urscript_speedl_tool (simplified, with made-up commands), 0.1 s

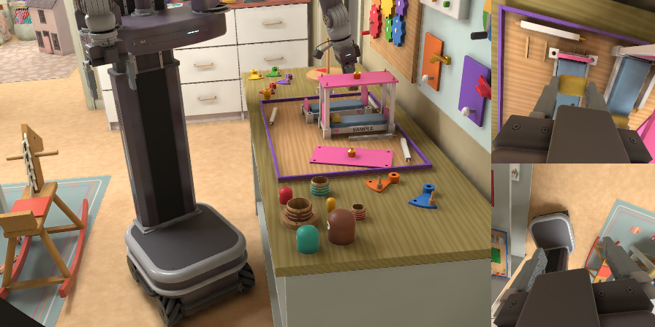R -376 413 1303, 0 100 0, -85 0 -53, 94. L 310 547 1633, 25 97 2, 9 0 -100, 46. Base. Camera 667, -3 45 89, 100 7 0

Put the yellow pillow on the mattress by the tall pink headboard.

right: speedl(in_tool([0.000, -0.004, -0.001, 0.00, 0.00, 0.00]), a=5)
right: rq_move(0)
left: speedl(in_tool([-0.003, -0.010, 0.098, 0.00, 0.00, 0.00]), a=5)
left: rq_move(131)
set_base([0.000, 0.000, 0.00])
